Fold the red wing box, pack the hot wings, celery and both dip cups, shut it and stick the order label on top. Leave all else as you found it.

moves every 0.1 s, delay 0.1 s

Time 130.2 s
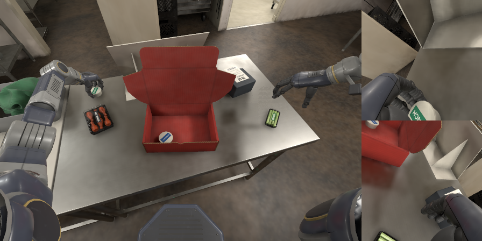C555 R607613354500600500414500550093t515493624i520600626m504600625r488601622l472601604e622574269 L394644399487599505465500407045t516486624i521427625m504426626r487431622l472430610e406588298 E500555

L500486498t499489499
L500472499
L500461499
L500455498
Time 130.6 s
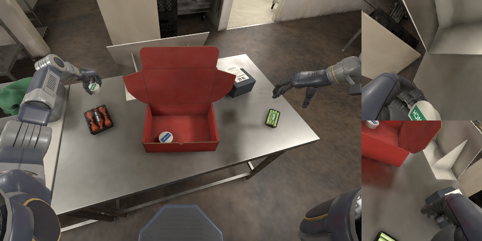C555 R607613354500600500414500550093t515493624i520600626m504600625r488601622l472601604e622574269 L394636399487599505465500407045t516486624i521427625m504426626r487431622l472431610e404587297 E500555

L503453495500501500500
L507456490500502500500e488488496
L516471478500505500500e486502484
L525487465500508500500e486516475
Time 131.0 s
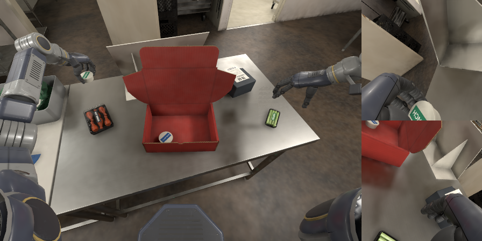C555 R607613354500600500414500550093t515493624i520600626m504600625r488601622l472601604e622574269 L398616394487599506461500408045t516486624i521427625m504426626r487431622l472431610e397583293 E500555

L529497458500509500500
L531499457499509499500
L532500457499509499500
L531501458499509500500
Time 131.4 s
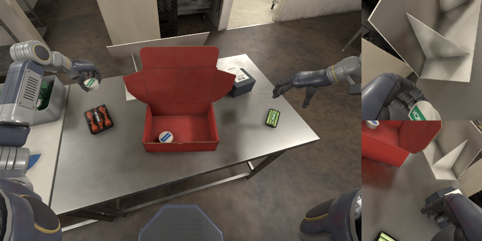C555 R607613355500600500414500550093t515493624i520600626m504600625r488601622l472601604e622574270 L410615378488599508450500413045t516486624i521427625m504426626r487431622l472431610e394591283 E500555

L531501458499509499500e499518476
L531501457499509499500e500516477
L531500457499509500500e503516479
L532500459499510499500e505515481
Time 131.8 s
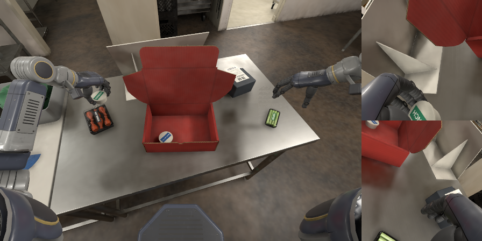C555 R607613355500600500414500550093t515493624i520600626m504600625r488601622l472601604e622574270 L423615359488599509439500421045t516486624i521427625m504426626r487431622l472431610e393600271 E500555

L535500463499511499500e506513486
L539500467500511500500t498488499m500506498e507511492
L542501474500512500500e507507500
L545500481499513499500e507503509
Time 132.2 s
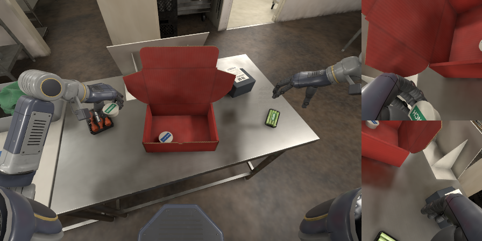C555 R607613355500600500414500550093t515493624i520600626m504600625r488601622l472601604e622574270 L442615343490599511425500433045t515487625i521427625m504426626r487431622l472431610e397607265 E500555

L547500489499514499500e507499518
L546500496500514500500
L546500502500513500500
L545500505500513499500
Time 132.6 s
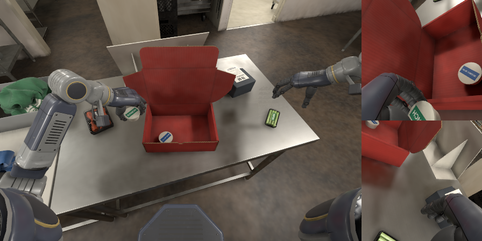C555 R607613355500600500414500550093t515493624i520600626m504600625r488601622l472601604e622574270 L463616341492599512413499450045t515487625i521428625m504426625r487431622l472431610e400606275 E500555

L544499507500513499500
L543499507500513499500
L538499505500511499500e514489528
L531499504501509500500
